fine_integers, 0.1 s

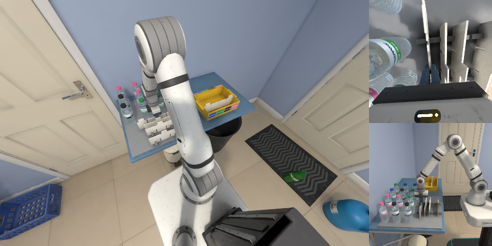R 529 7 69, 1 0 -100, -100 7 -1, 3. Base. Camera -12 113 692, 52 -30 -80, -50 -86 0
52905,713,6920,-21391,22888,-53,339,0,0,0

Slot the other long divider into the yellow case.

52927,715,8941,-21383,22881,-66,37,-1,0,1
